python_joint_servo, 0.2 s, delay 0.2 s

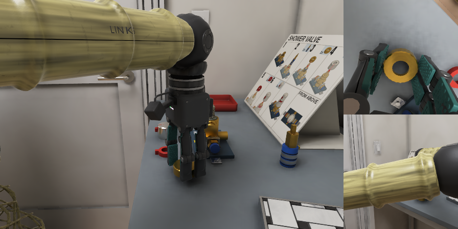R joints 144 75 39 111 -78 -87 -149, 621 -513 32, 0 0 -100, 2 100 0, 49. Torso joints 470. Base. Camera 428 -877 278, 39 86 -33, 91 -41 -1
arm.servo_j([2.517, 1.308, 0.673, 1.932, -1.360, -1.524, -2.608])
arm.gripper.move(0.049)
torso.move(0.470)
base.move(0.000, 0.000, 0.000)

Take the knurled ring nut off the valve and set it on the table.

arm.servo_j([2.488, 1.319, 0.688, 1.937, -1.379, -1.512, -2.605])
arm.gripper.move(0.039)
